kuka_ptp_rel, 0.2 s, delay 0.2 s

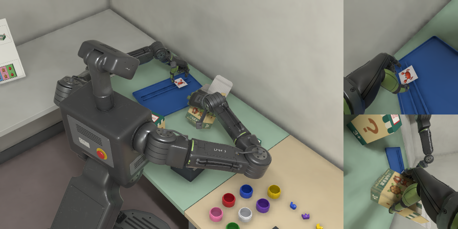R joints 67 56 -72 124 70 -46 -34, 456 -102 136, 56 5 -83, -2 100 5, 96, tips 16 -13 123, 21 105 124, 4 101 126, -13 100 122, -28 105 102. L joints 62 27 -57 65 53 -59 10, 661 170 43, 0 0 -100, -93 36 0, 40, tips 15 -9 124, 15 -84 125, 6 -43 75, -10 -40 66, -21 -39 60. Torso joints 366. Base. Camera -682 -845 1396, 57 45 -69, 61 -79 -2

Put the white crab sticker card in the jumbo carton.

R: GRIP(86.3)
L: PTP_REL {A1 -0.71, A2 -0.31, A3 -0.07, A4 -0.68, A5 -0.32, A6 0.98, A7 -0.25}
L: GRIP(39.8)
